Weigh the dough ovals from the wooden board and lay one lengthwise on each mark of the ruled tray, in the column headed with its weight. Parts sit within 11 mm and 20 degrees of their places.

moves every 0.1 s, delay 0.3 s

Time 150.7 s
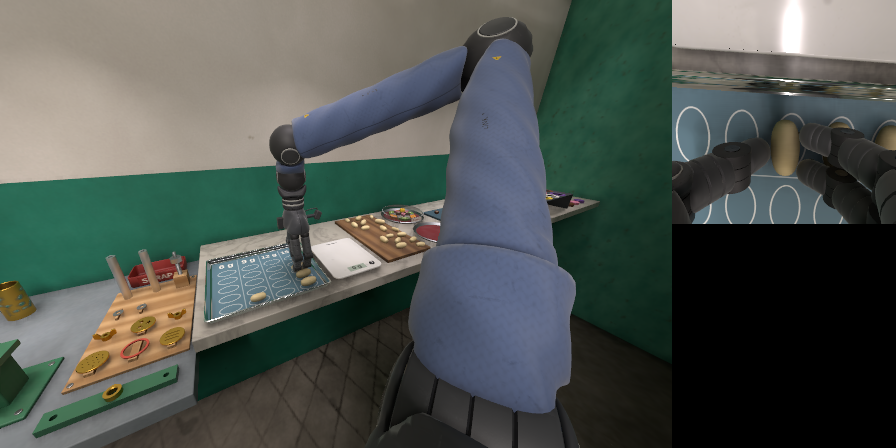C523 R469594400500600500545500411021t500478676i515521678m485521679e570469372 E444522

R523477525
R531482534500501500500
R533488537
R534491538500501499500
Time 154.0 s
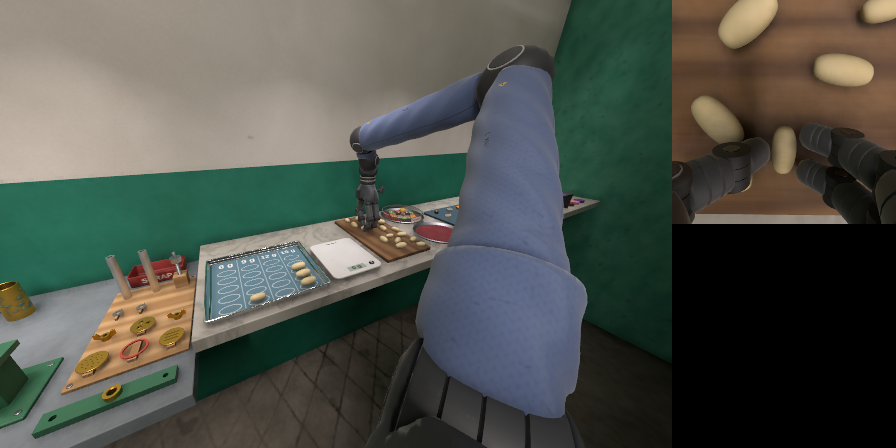C523 R530592469500600500540500408020t500478676i515521678m485520679e584478373 E444522

Rt500502499i500499499m500498499
Rt500504498i500497498m500496498
R500497499t500504498
R500489498t500505498i500497499
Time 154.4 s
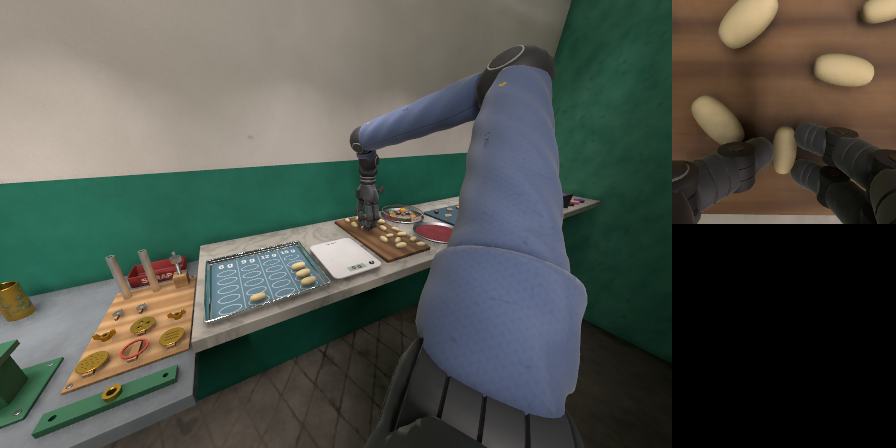C523 R530592469500600500540500408013t500481677i515517679m485516679e584478373 E444522

R498480495
R492477481
R485479466500499500500
R481483457
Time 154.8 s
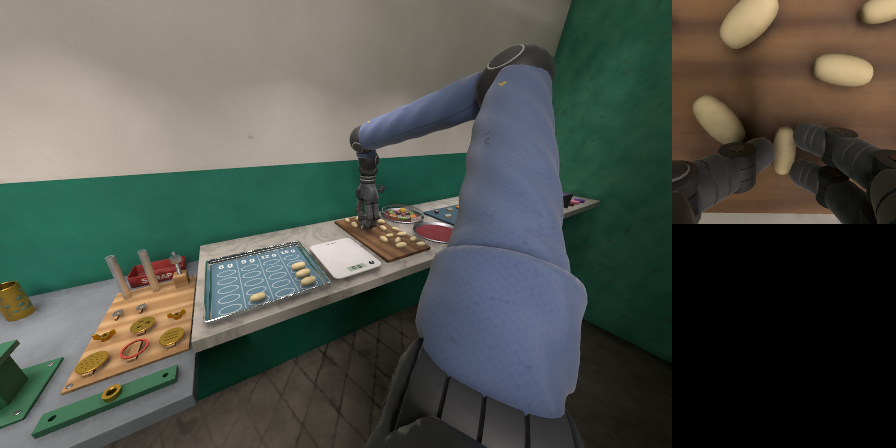C523 R530588468500600500540500408012t500482677i515516678m485515678e583476371 E444522

R479488455
R478492454
R478495453499499500500
R478498453
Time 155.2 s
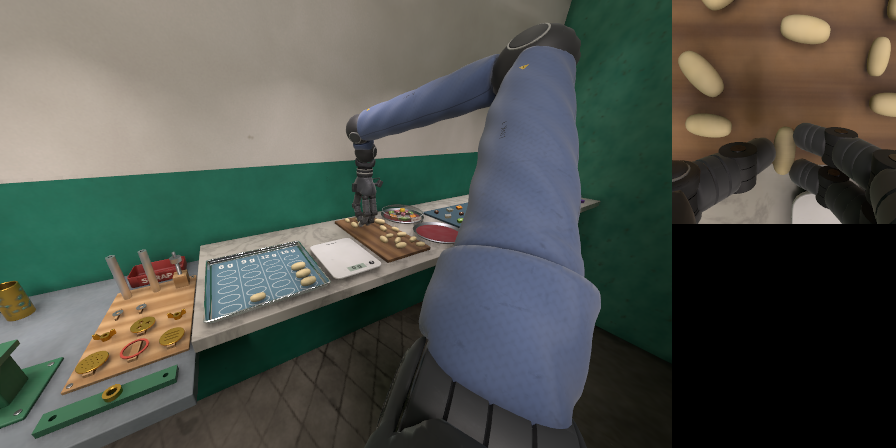C523 R524582455500600501541501409011t500482676i515516678m485515678e588471364 E444522

R478500452e509500492
R479503453499499501500
R479506455
R483513464
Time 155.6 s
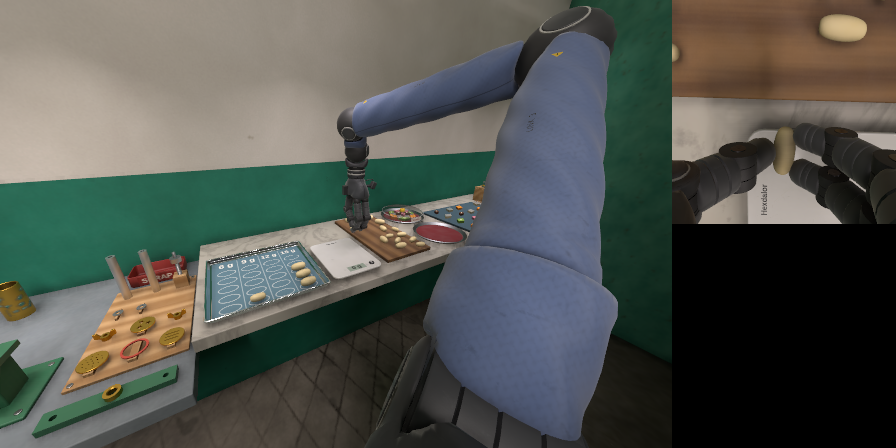C523 R513581433500600501542501409011t500482676i515516678m485515678e593470358 E444522

R488519474
R494519486
R498514495
R500506498
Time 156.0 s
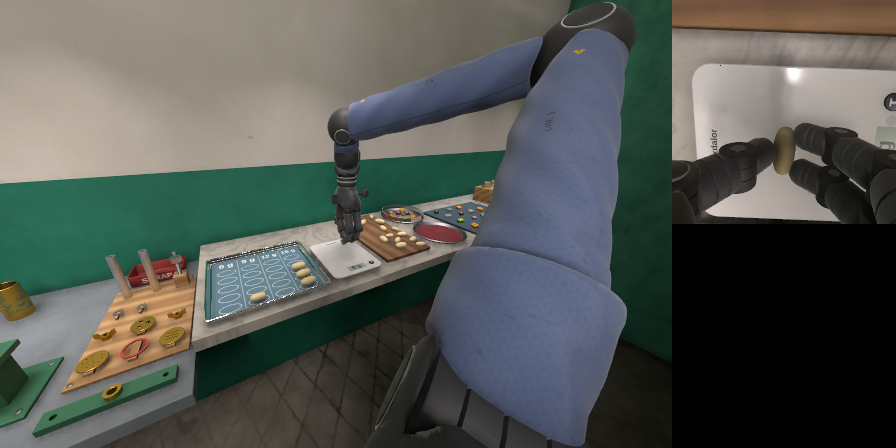C523 R506585419500600501543501410011t500482676i515516678m485515678e596472359 E444522

hold
hold
hold
Rt500503499m500498500
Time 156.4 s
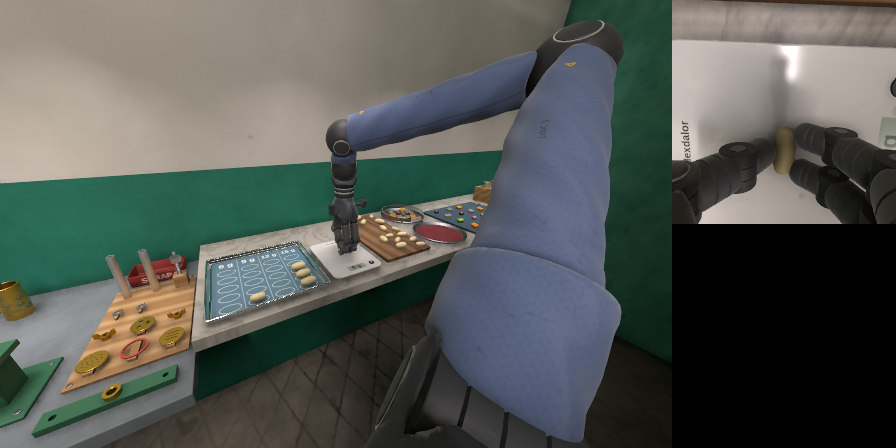C523 R505590417500600500543500410011t500482676i515516678m485515678e596474360 E444522

Rt500501500i500499500m500499500
Rt500499500i500501500m500501500
Rt500498500i500502500m500502500
Rt500496500i500504500m500504500
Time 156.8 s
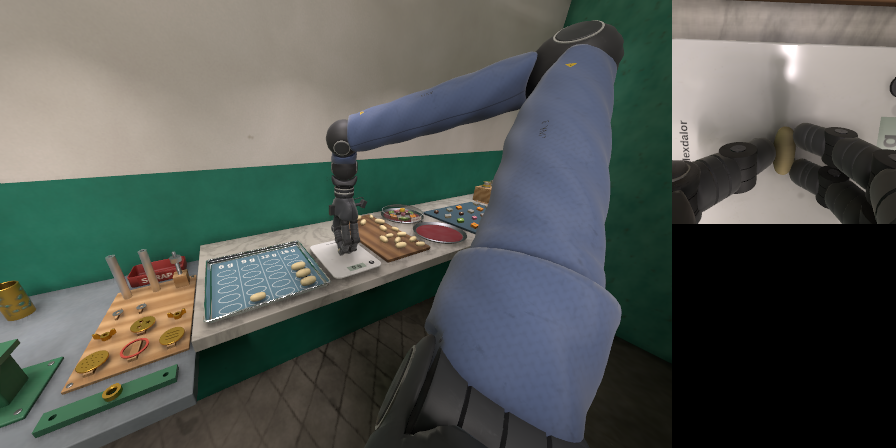C523 R505590417500600500543500410012t500482677i515516678m485516678e597475360 E444522

hold
Rt500498500m500503500
Rm500502500
Ri500501500
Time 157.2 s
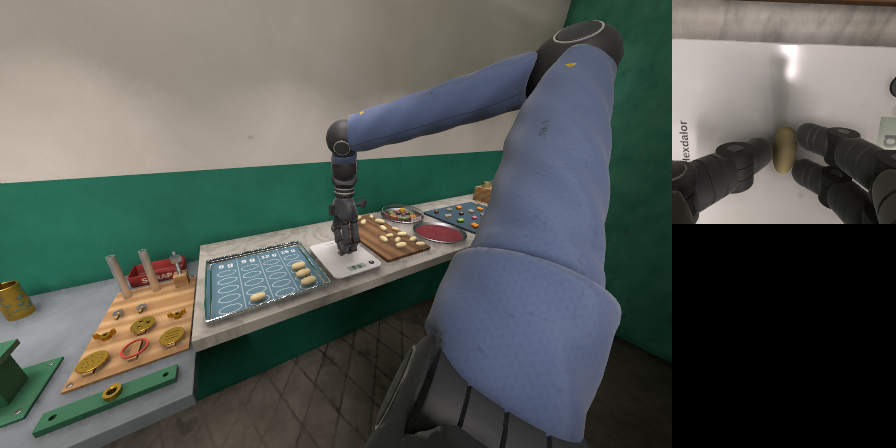C523 R505590417500600500543500410018t500478677i515519678m485519678e597475360 E444522

hold
hold
hold
R500500499t500505500i500495500m500494500
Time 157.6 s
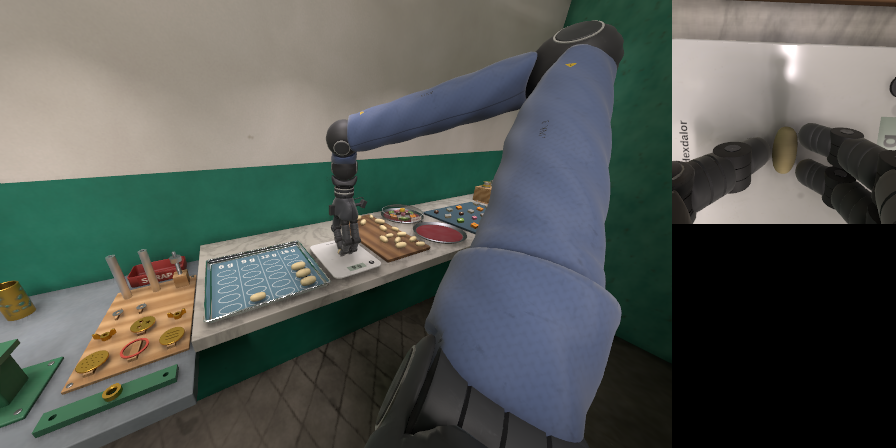C523 R505590417500600500543500410020t500478677i515521678m485521678e597475360 E444522

R500501499500500499500
Rt500505500
Rt500501500i500499500m500499500
Rt500503498i500498499m500497498
Rt500504498
Ri500497499m500496499
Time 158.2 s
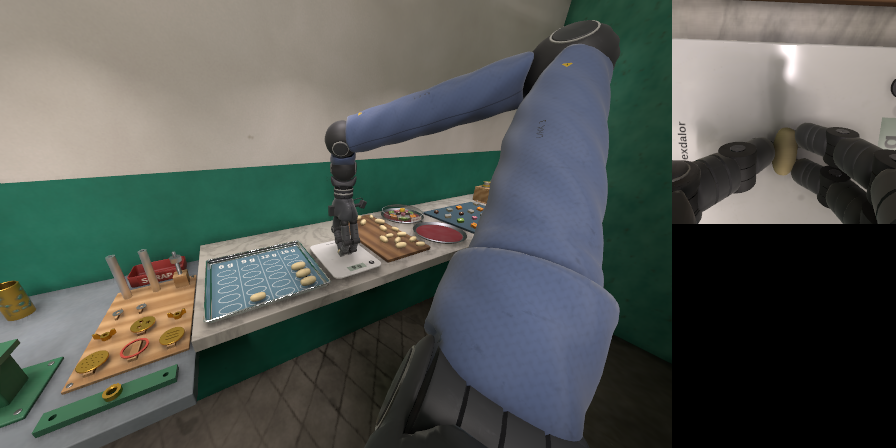C523 R505591417501600500543500410013t500481677i515518678m485517679e596474361 E444522

R500497499t500504499
R499488498
R496480495
R482478485500499500500
